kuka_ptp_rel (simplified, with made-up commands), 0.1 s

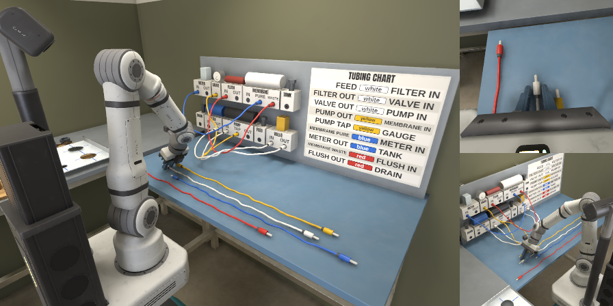R joints -20 1 138 57 42 -113, 361 243 16, 1 60 -80, 100 -2 -1, 22. Torso joints 281. Camera -255 -664 531, 68 61 -40, 66 -75 -2

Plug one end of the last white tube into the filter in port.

GRIP(0.3)
